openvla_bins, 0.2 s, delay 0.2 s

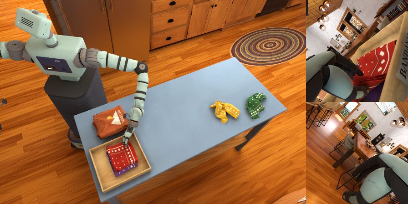R -886 164 1173, 8 80 59, 30 55 -78, 32, tips 12 18 104, 18 62 105, 4 62 106. L -168 257 1285, -16 85 50, 27 -45 85, 19, tips 13 -24 104, 18 -55 105, 3 -55 105. Base. Camera 2098, 3 -57 -82

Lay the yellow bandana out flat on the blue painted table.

128 128 128 128 128 128 101 128 128 128 128 128 128 128 128 128 129 125 127 128 128 128 100 128 131 128 128 126 128 128 126 128 128 128 128
